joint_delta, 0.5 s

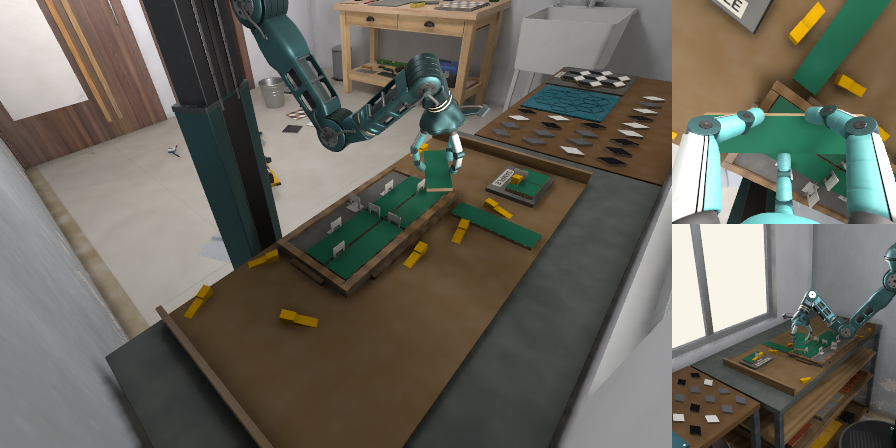R joints 16 29 105 45 -112 118, 536 -57 118, 16 -3 -99, -37 -93 -3, 64, tips 0 -35 151, 32 18 151, -42 25 152. Torso joints 635. Base. Camera 521 -842 563, -26 72 -64, 96 28 -7

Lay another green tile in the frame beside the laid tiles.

R566306801409497780485t500504499i492495498m516490496 B500500500
